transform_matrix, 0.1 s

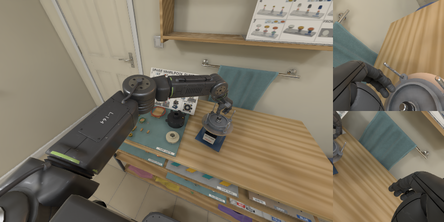R 419 -385 382, 0 0 -100, 100 0 0, 81, tips 13 -10 103, 18 89 104, 3 90 105, -11 90 102, -24 88 86. L 619 -118 217, 1 1 -100, -66 75 0, 30, tips 13 -18 105, 20 -61 106, 5 -61 105, -8 -34 55, -18 -32 50. Base. Head 18 42. Camera 133 23 608, 71 23 -67, 31 -95 0
right matrix: -0.001 1.000 -0.002 0.419 1.000 0.001 0.002 -0.385 0.002 -0.002 -1.000 0.382; gripper: 0.081; thumb: 0.013 -0.010 0.103; index: 0.018 0.089 0.104; middle: 0.003 0.090 0.105; ring: -0.011 0.090 0.102; little: -0.024 0.088 0.086
left matrix: -0.747 -0.665 0.007 0.619 -0.665 0.747 0.007 -0.118 -0.010 0.000 -1.000 0.217; gripper: 0.030; thumb: 0.013 -0.018 0.105; index: 0.020 -0.061 0.106; middle: 0.005 -0.061 0.105; ring: -0.008 -0.034 0.055; little: -0.018 -0.032 0.050
base: 0.000 0.000 0.000
head: 0.313 0.731

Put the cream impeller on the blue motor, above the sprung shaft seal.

right matrix: -0.001 1.000 -0.001 0.419 1.000 0.001 0.001 -0.385 0.001 -0.001 -1.000 0.382
left matrix: -0.747 -0.665 0.007 0.620 -0.665 0.747 0.007 -0.117 -0.010 0.001 -1.000 0.224; thumb: 0.013 -0.017 0.105; index: 0.020 -0.062 0.106; middle: 0.005 -0.061 0.106; ring: -0.008 -0.034 0.056; little: -0.017 -0.032 0.049
